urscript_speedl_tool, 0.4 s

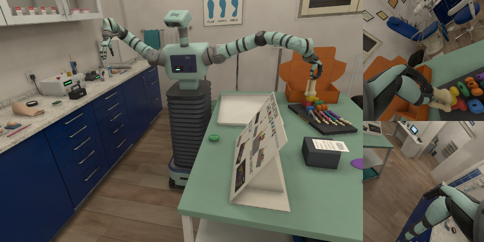R -475 204 1425, 0 100 0, -27 0 -96, 81, tips 13 -10 103, 18 89 104, 3 90 105. L 729 379 1237, 1 100 -1, -92 1 -38, 28, tips 13 -21 104, 18 -61 105, 3 -62 105. Base. Camera 600, -3 44 90, 100 8 0

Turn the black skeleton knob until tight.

speedl(in_tool([0.001, -0.002, -0.001, 0.00, 0.00, 0.00]), a=5) # right
rq_move(0) # right
set_thumb([0.000, 0.000, 0.000]) # right
set_index([0.000, 0.000, 0.000]) # right
set_middle([0.000, 0.000, 0.000]) # right
speedl(in_tool([-0.001, 0.001, 0.001, -0.02, 0.00, 1.10]), a=5) # left
rq_move(227) # left
set_thumb([0.003, -0.029, -0.009]) # left
set_index([-0.001, 0.022, -0.005]) # left
set_middle([0.000, 0.015, -0.003]) # left
set_base([0.000, 0.000, 0.000])
